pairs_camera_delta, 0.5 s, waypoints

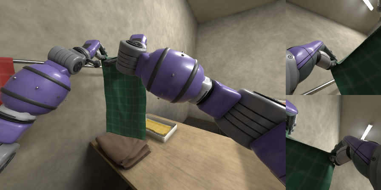R -20 -191 445, 12 4 99, 3 -100 4, 0, tips 19 46 121, 22 56 126, 4 48 123, -12 47 121. L -203 -205 504, 12 5 99, -3 100 -4, 0, tips 17 -48 121, 22 -56 127, 4 -50 125, -12 -47 121. Base. Head 0 12. Camera 467, 0 -98 -20

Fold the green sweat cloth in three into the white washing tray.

R: thumb thumb_x=+0 thumb_y=+21 thumb_z=-11 index index_x=-3 index_y=-20 index_z=-9 middle middle_x=+0 middle_y=-3 middle_z=-1 ring ring_x=+0 ring_y=+0 ring_z=+0 | L: position x=+0 y=+0 z=+0 thumb thumb_x=+2 thumb_y=-21 thumb_z=-11 index index_x=-3 index_y=+22 index_z=-9 middle middle_x=+0 middle_y=+7 middle_z=-4 ring ring_x=+0 ring_y=-1 ring_z=+0 | base forward=+59 left=+12 turn_left=-4.3 | head pan=+0.0 tilt=+0.1
